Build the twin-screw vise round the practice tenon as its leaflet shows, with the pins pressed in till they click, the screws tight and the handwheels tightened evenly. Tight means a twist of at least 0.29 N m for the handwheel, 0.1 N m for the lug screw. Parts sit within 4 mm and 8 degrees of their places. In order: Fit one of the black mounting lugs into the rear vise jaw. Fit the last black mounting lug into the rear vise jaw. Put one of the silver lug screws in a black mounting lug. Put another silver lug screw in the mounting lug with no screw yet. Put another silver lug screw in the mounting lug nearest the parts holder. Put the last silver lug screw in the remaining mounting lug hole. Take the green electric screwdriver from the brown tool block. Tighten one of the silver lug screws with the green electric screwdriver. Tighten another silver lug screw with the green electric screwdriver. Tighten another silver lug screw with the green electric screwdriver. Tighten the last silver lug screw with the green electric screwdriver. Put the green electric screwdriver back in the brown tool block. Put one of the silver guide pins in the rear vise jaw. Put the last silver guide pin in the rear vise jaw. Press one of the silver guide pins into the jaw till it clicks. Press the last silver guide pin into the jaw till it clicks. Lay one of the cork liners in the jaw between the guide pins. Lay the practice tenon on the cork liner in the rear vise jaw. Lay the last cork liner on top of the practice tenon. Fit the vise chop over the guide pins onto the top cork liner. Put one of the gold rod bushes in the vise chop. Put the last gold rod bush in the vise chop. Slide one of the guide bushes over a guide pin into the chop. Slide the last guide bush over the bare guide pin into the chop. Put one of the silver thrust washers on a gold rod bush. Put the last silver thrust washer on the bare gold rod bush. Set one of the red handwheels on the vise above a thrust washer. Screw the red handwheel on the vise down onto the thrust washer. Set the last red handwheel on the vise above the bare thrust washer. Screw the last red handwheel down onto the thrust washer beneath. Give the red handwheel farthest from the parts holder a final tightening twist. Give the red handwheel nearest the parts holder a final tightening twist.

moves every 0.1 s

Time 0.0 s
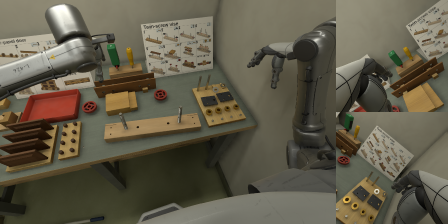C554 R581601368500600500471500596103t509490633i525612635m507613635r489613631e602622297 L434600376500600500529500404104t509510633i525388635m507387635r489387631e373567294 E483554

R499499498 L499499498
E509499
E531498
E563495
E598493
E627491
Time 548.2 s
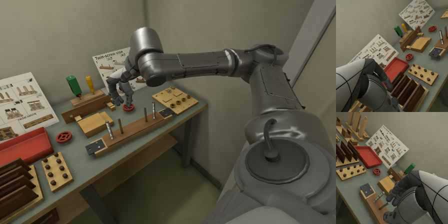C540 R456588368500600499412501548020t515532635i525569636m506569635r489544571e567552367 L366589290500600500536500407008t517467623i518432623m506453580r489457571e352550180 E459540

hold
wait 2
Li500499501
Lt498509506i499485504m500499506r500500503
Lt494530511i498462502m499479530r499496519
Lt491551505i502442494m498439541r497466545
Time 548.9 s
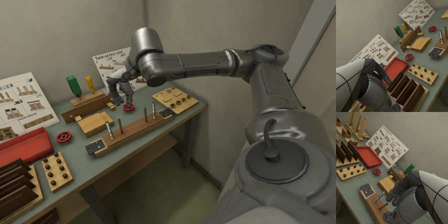C540 R456588368500600499412500548020t515532635i525569636m506569635r489544571e567552367 L366589290500600500536500407043t513485632i517405628m505445600r489456583e352550180 E459540

Lt491562487i505448487m498415527r495418541
Lt494545482i505469489m501430505r497408517
Li506483490m502463492r502435493
Lm502483492r504474489
Lt499513490r503491494
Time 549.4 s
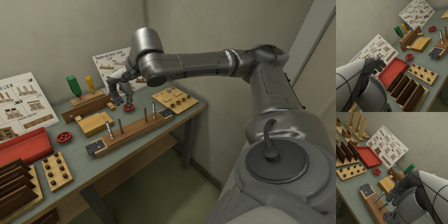C540 R456588368500600499412500548020t515532635i525569636m506569635r489544571e567552367 L366589290500600500536500407104t506537618i525359612m506360614r488360611e352550180 E459540

hold
L498501502500501500500t501492507i500503504m500504505r500504504
L492503507501504499500i500506507m500509508r500509508
L484508514502508498500t501491507i500510509m500512510r500512511e498505507
L477515520503512498500t501493504i500511510m500512510r500511509e498508511
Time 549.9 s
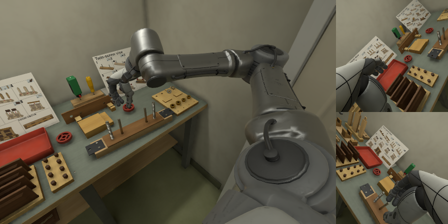C540 R456590369500600499412500548020t515532635i525569636m506569635r489544571e567553367 L361592295502600501528500404104t506529624i525366619m506367622r488367618e351553182 E459540

L471522526503515497500i500505504m500505504r500505504
L467528530504517496500i500504504m500504504r500504503
R500499500 L465527532504517496500i500504503m500502501
L466526530504516497500
L470522527504514498500t500499500
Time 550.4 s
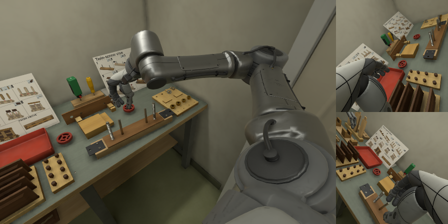C540 R456590369500600499412500548020t515532635i525569636m506569635r489544571e567553367 L345606310510599504500504400104t507525626i525373626m506373626r489373623e351561193 E459540

L475519523504513498500t499501499i500503501m500501500
L480515519503510498500t500500499i500501500m501500500
L485512514503508499500i500499500m500499500
L490508509502505500500
Lt500501500i500499500
